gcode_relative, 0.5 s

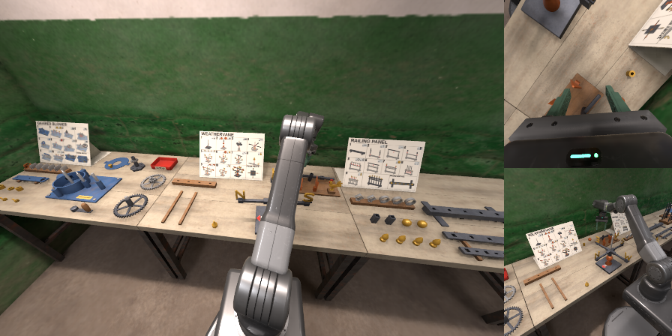R 709 -157 193, -17 19 -97, 72 69 1, 67. Base. Head 7 38. Camera -81 10 736, 79 10 -61, 12 -99 0

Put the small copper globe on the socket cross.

G91 G1 X53.0 Y3.9 Z-49.4 A3.7 B-0.8 C-30.9 S66.6
